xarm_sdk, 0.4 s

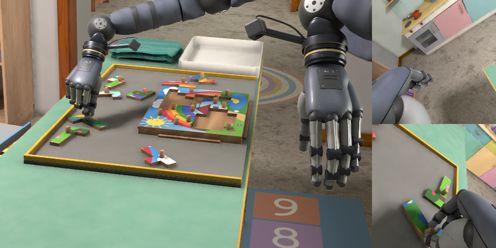R 647 -303 36, 0 0 -100, 49 87 0, 1, tips 15 35 125, 16 59 126, 7 44 75, -10 40 66, -21 39 59. L 359 430 231, 0 0 -100, -17 -99 0, 96, tips 15 12 123, 21 -106 124, 4 -106 125, -13 -107 122, -28 -104 102. Base. Camera 707 1185 595, -19 -91 -37, -98 19 5
right.set_servo_cartesian([647.5, -303.2, 35.5, -179.9, 0.2, 150.8])
right.set_gripper_position(11)
right.move_thumb(15.2, 35.2, 125.0)
right.move_index(15.8, 59.2, 125.7)
right.move_middle(6.7, 43.7, 74.5)
right.move_ring(-9.8, 40.0, 65.9)
right.move_little(-21.5, 39.3, 59.5)
left.set_servo_cartesian([359.4, 430.2, 231.2, 179.9, 0.1, -9.6])
left.set_gripper_position(850)
left.move_thumb(15.0, 12.0, 123.1)
left.move_index(21.1, -105.7, 124.2)
left.move_middle(4.0, -106.2, 125.3)
left.move_ring(-12.5, -106.9, 121.5)
left.move_little(-28.1, -104.4, 102.2)
base.move(0.0, 0.0, 0.0)

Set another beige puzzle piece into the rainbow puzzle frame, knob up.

right.set_servo_cartesian([646.3, -303.6, 50.1, -179.9, 0.2, 150.8])
right.set_gripper_position(0)
right.move_thumb(15.2, 40.2, 123.4)
right.move_index(16.7, 55.2, 124.1)
right.move_middle(6.7, 43.8, 70.3)
right.move_ring(-9.8, 40.0, 62.9)
right.move_little(-20.5, 39.3, 56.1)
left.set_servo_cartesian([359.4, 430.1, 231.2, 179.9, 0.1, -9.6])
